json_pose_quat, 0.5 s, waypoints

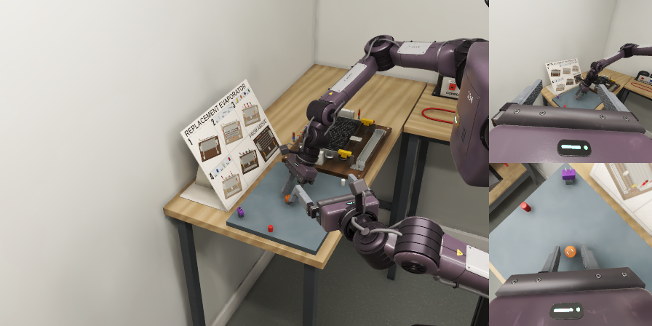R 569 -141 55, 38 23 -90, 52 -85 0, 40. L 457 275 403, 44 -90 -7, -90 -44 -2, 110. Base. Camera 467 1142 1045, 15 -82 -56, -99 -15 -5
{"right": {"position": [0.569, -0.141, 0.055], "rotation": [0.062, -0.937, -0.264, -0.220], "gripper": 0.040}, "left": {"position": [0.457, 0.275, 0.403], "rotation": [0.357, 0.617, -0.393, 0.581], "gripper": 0.110}, "base": [0.000, 0.000, 0.000]}

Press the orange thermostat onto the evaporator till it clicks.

{"right": {"position": [0.569, -0.141, 0.047], "gripper": 0.000}, "left": {"rotation": [0.356, 0.617, -0.394, 0.581]}}
